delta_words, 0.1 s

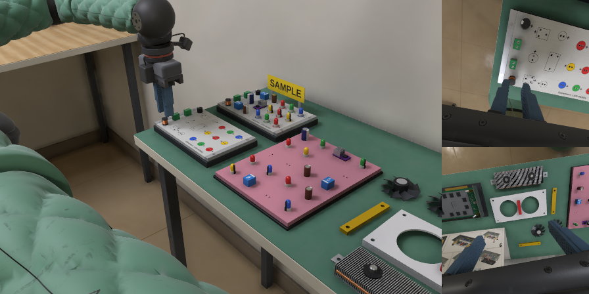R 310 211 419, 0 100 0, -68 0 74, 110. L -149 408 892, 0 100 0, 60 0 -80, 21. Base. Camera 459, -3 50 87, 100 5 0

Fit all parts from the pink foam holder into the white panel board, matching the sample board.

R right 0 tipaway 0 L right 21 up 4 near 17 open 10 B500500500
